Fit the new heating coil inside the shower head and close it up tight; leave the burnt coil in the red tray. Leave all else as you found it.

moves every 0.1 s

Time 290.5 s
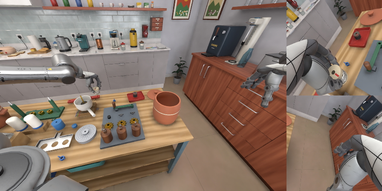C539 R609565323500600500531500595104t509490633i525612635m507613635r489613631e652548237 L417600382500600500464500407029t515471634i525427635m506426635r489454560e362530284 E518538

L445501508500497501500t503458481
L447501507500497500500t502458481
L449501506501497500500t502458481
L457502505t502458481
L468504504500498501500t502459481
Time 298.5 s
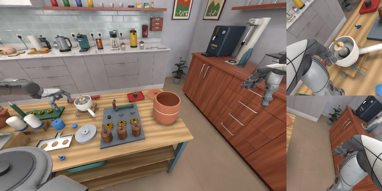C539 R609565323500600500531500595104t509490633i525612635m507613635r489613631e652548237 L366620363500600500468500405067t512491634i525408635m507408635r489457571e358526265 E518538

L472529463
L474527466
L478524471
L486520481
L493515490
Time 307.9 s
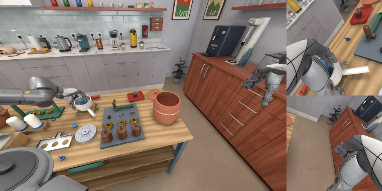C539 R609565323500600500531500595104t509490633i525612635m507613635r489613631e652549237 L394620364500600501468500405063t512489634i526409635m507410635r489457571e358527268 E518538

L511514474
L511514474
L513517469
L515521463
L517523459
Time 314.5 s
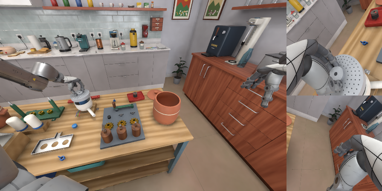C539 R609565323500600500531500595104t509490633i525612635m507613635r489613631e652548237 L385611387500600500468500405030t515473634i526427635m506426635r489453560e384507295 E518538

L500502498t501472491
Lt501472491
Lt501472491
Lt501472491
Lt501472491
Lt501472491
L501498498t501472491
Lt501472491
Lt501472491
Lt501472491
Lt500472491
L500499498t500472491
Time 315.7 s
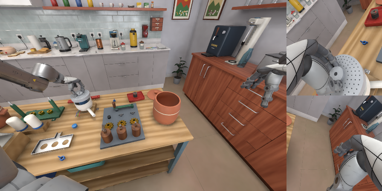C539 R609565323500600500531500595104t509490633i525612635m507613635r489613631e652548237 L385611387500600500468500405030t515473634i526427635m506426635r489453560e383508294 E518538

L499501497500500499500t500472491
L499503497t500472491
L500504498500500499500t500472491
L500504499t500472491
L500504499t500472491
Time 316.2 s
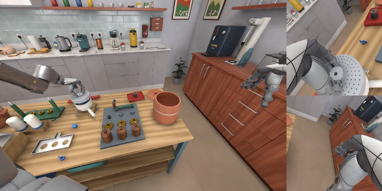C539 R609565323500600500531500595104t509490633i525612635m507613635r489613631e652548237 L384614387502600500468500405030t515473634i526427635m506426635r489453560e381510295 E518538

L500503499t500473491
Lt500473491
Lt500472491
L501498498t500472491
Lt500473491
L500500498t500473491
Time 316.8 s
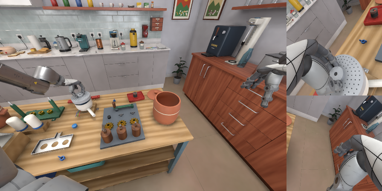C539 R609565323500600500531500595104t509490633i525612635m507613635r489613631e652548237 L385615387502600500468500405030t515473634i526427635m506426635r489453560e381511295 E518538

L500503498t500473491
L501505499t500473491
L501506499t500473491
L500508498t500473491
L500508498t500473491
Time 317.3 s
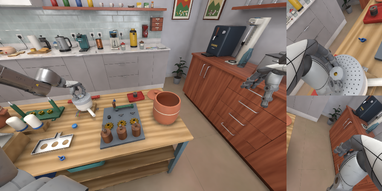C539 R609565323500600500531500595104t509490633i525612635m507613635r489613631e652548237 L384619387502600500468500405030t515473634i526427635m506426635r489453560e379514295 E518538

L500506499t499473491
Lt499473491
L501500498t499472491i498514496
Lt499472491
Lt499472491
Lt499484496i499508498m500507497
Lt500499500i500501500m500501500
L500499498t500501500i500499500m500499500
hold
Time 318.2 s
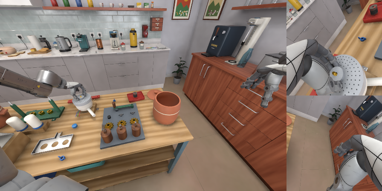C539 R609565323500600500531500595104t509490633i525612635m507613635r489613631e652548237 L384620387501600500468500405033t514475634i526426636m506426635r489453560e378515296 E518538

L501498498t500500499i500499500m500499500
L501497498i500499500m500499500
L500493499t499504500i500495500m500496500
L500484499500500501500t499506500i500494500m500493500r500502505
L501478498500500502500t499504501m500495500
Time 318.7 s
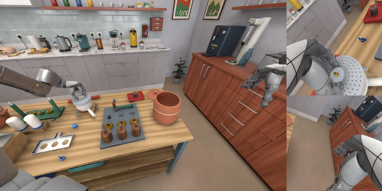C539 R609565323500600500531500595104t509490633i525612635m507613635r489613631e652548237 L384617387501600500468500405041t514479634i526421635m506421635r489454561e380513295 E518538

L502476496500498501500r500501506
L500478493500494500500r500501506
L498485487500488500500t500499500r500501505
L497492481500481500500r500501504
L497497474500475501500
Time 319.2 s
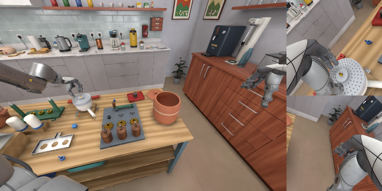C539 R609565323500600500531500595104t509490633i525612635m507613635r489613631e652548237 L384609382501600500485500401045t514480634i526419636m506418635r489456570e380505287 E518538

L497500470500471501500
L497504469500470500500
L497510468499469500500e489506486
L497518468499469501500e494506496
L497525468499469501500
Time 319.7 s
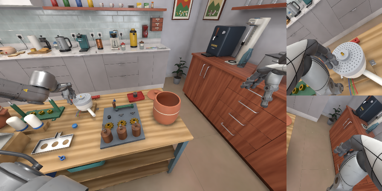C539 R609565323500600500531500595104t509490633i525612635m507613635r489613631e652549237 L382613367500600500540500408045t514480634i526419636m506418635r489456571e371508276 E518538

L496532469499469500500
L495537469499469500500
L495540469500469501500
L496540472500473501500
L497539479499480501500
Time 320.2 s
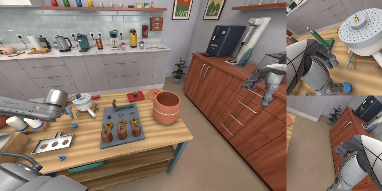C539 R609565323500600500531500595104t509490633i525612635m507613635r489613631e652548237 L380633351500600501582500443045t514480634i526419636m506418635r489456571e362526278 E518538

L499533487499487500500
L499525493
L499515497
L500507498500500501500
hold
